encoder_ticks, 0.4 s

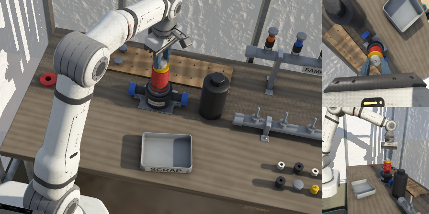R joints 20 18 94 -1 68 101, 544 -182 186, 0 -1 -100, -85 52 0, 29. Torso joints 371. Camera -530 -320 1354, 61 7 -79, 19 -98 6
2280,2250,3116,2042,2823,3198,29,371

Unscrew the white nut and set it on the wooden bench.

2280,2254,3110,2044,2834,2617,0,371
